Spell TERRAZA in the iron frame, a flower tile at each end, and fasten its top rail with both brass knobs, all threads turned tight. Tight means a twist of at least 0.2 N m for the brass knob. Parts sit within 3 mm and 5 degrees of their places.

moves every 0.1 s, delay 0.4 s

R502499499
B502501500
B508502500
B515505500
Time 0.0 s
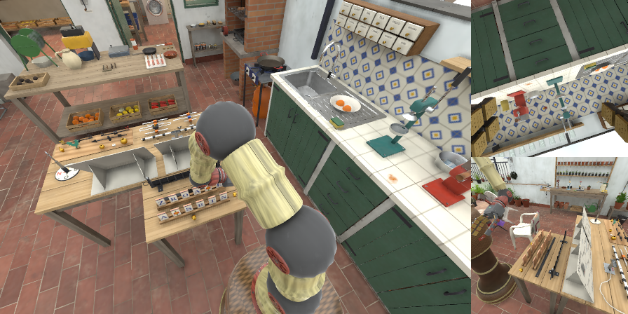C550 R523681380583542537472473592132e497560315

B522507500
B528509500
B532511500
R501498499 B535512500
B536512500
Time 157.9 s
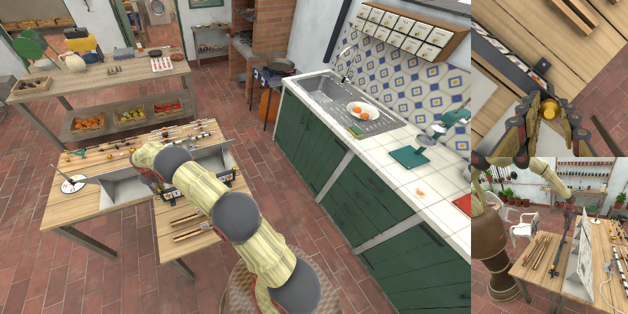C550 R392735388499600501454500411025e460606330

R502497499500500500500
hold
R501497499500495500500
R501498499500476500500
R501498500500456500500
R501498500500446501500
R501498499500444501500
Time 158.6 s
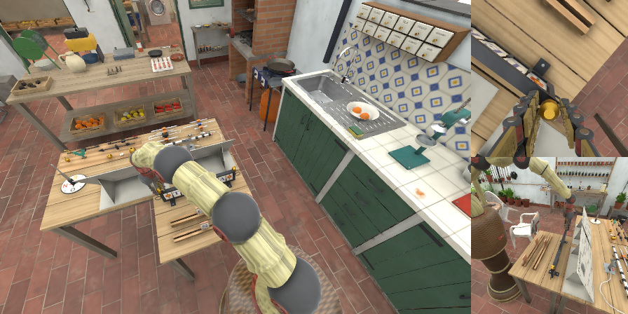C550 R392735388499600500452500412032e460606331

R502498499500444500500
R502498499500444500500
R502498500500444500500
R502498500500445500500
R501497499500445500500
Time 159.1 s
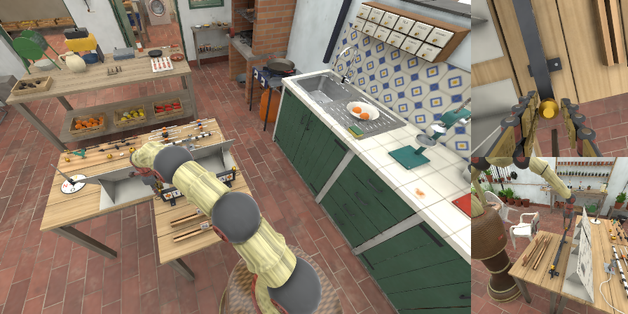C550 R392735388499600501526501403032e460606331

R501497499500444500500
R502498499500444500500
R502498499500444500500
R502498500500444500500
R501498500500445500500
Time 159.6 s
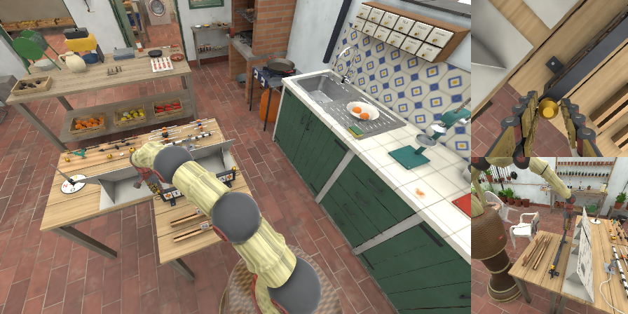C550 R392735388499600501596501473032e459606331

R502498499500445500500
R502498499500444500500
R501498499500444500500
R501498500500444500500
R501498500500444500500
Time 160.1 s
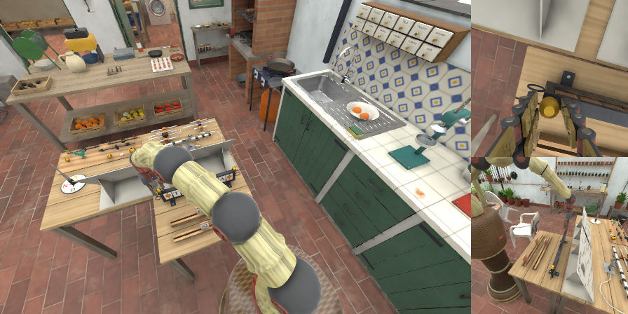C550 R392735388499600501571500570032e459606331

R502498499500445500500
R502498499500445500500
R502497499500444501500
R502497499500444501500
R502498500500444500500
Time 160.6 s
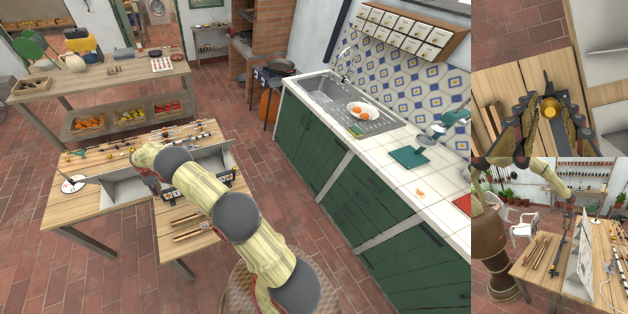C550 R392735388499600501475499597032e459606331

R501498499500444500500
R501498499500445500500
R501498499500445500500
R502498499500448500468
R502498500500466500500
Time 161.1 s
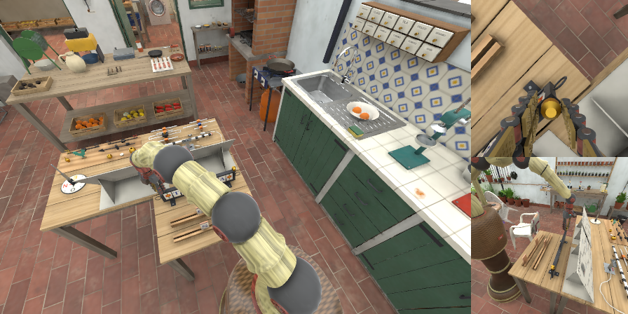C550 R392735388499600501404499527032e459606331

R502498500500487500500
hold
R501498499500505501500
R501498499500525501500
R502498499500545500500
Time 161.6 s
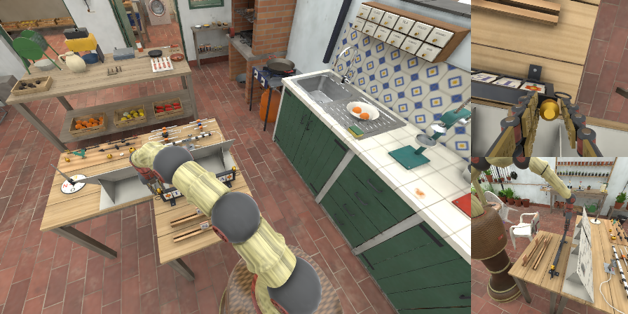C550 R392735388499600500419500441032e459606331

R502498500500554500500
R502498500500555500500
R503498500500556500500
R503498500500556500500
R503498499500556500500
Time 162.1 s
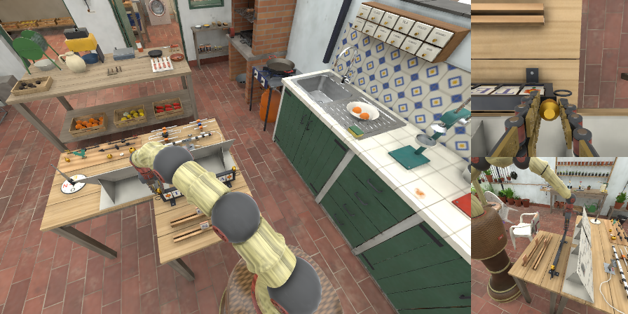C550 R392735388499600500405499470025e459606331

R503498499500556500500
R504498499500555500500
R504498499500555500500
R504498499500556500500
R504498498500556500500
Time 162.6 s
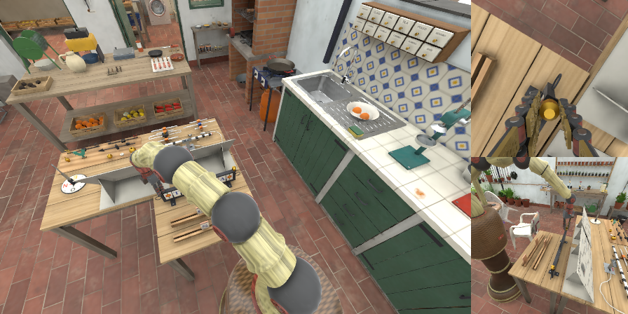C550 R392735388499600501426499567025e460606331

R504497498500556500500
R504497498499556499500
R504497498499556499500
R504497497499556500500
R504497497500556500500
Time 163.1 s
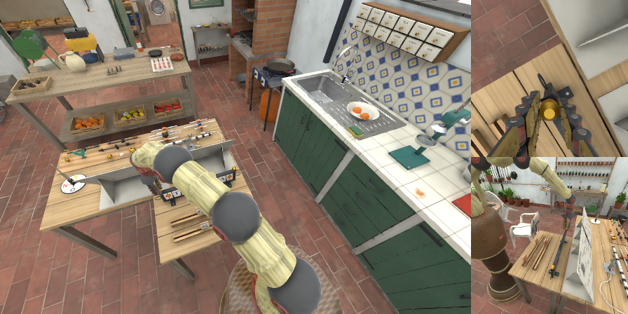C550 R392735388498600501521500598025e460606331

R503497497500555500500
R503497497499555500500
R503497497499556500500
R502497497499556500500
R502497497499556500500
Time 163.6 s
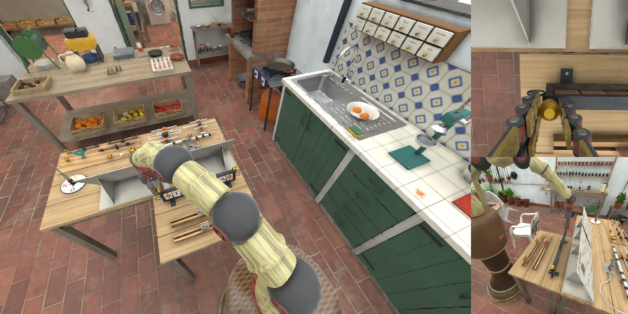C550 R392735388499600501595501531025e460606330

R502497497499556500500
R502497497500556500500
R501497498500555500500
R501497498500555500500
R501497498500556500500
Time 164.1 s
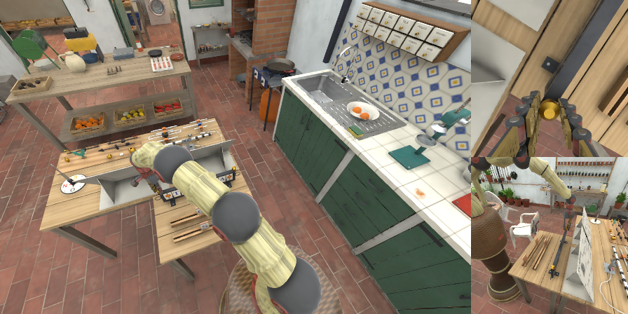C550 R392735388499600501575501433025e460606330

R501497498500552500500
R501497499500533500500
hold
hold
hold
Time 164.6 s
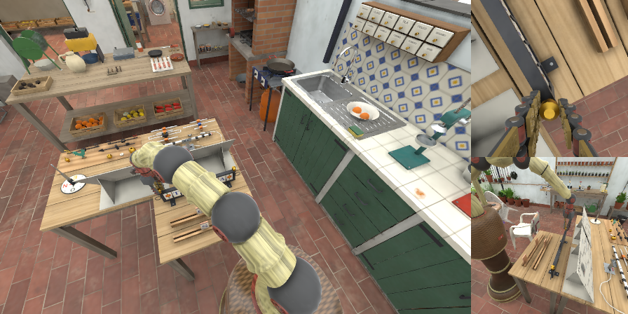C550 R392735388499600501480500402025e459606331

hold
hold
R502496499
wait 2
R502496499500501500510
R502496499500501500507
hold
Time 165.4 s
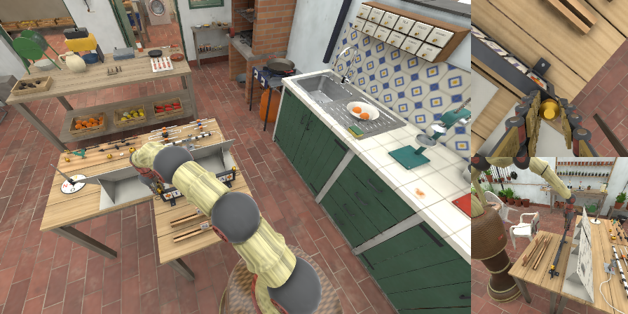C550 R392735388499600501453500412025e459606331

R502496499500496500500
R502496499500476500500
R502497499500456500500
R501499499500446500500
R501499499500444500500
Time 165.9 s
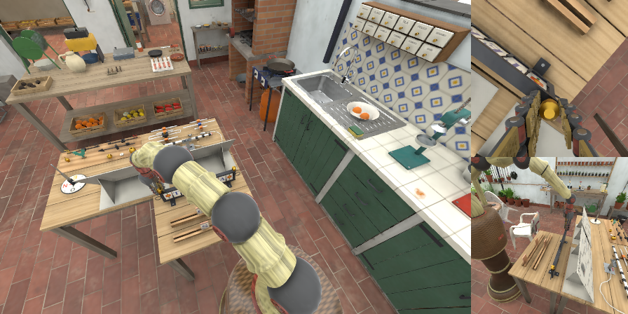C550 R392735388499600501452500412025e460606331

R501499499499444500500
R502498499499445500500
R502498500500445501500
R502497500500444501500
R502497499500444500500
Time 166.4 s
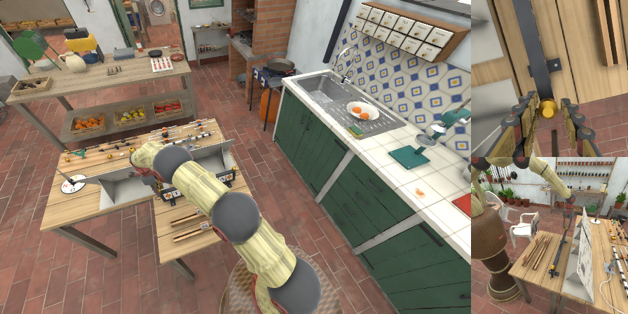C550 R392735388499600501526501403032e459606331

R502498499500444500500
R501499499500444500500
R501498500500445500500
R501497500500445500500
R502498499500444501500
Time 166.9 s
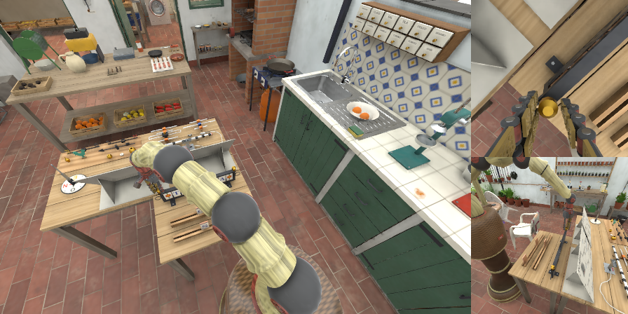C550 R392734388499600500596501474032e459606331

R502498499500444501500
R502498499500444500500
R502498500500444500500
R501498499500444500500
R501497500500445500500
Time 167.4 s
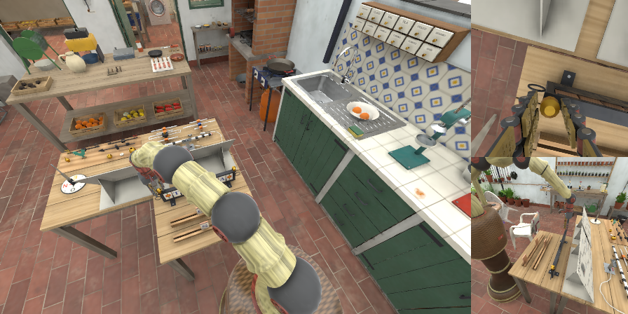C550 R392735388499600500571501570032e459606331

R502498499500445500500
R502498499500444501500
R502498499500444501500
R501497500500444500500
R502498499500444500500
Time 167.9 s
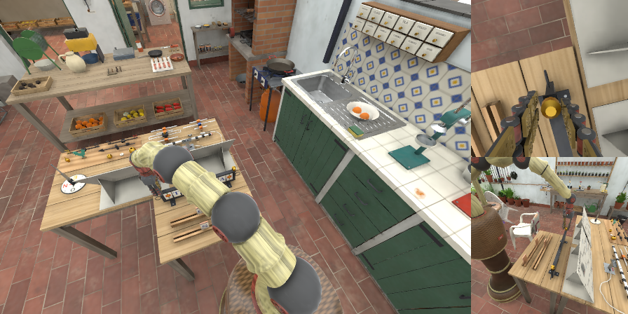C550 R392735388499600500475500597032e459606331

R501498499500445501500
R502498499500445501500
R502498500500444500500
R502498500500448500468
R501498499500467500500
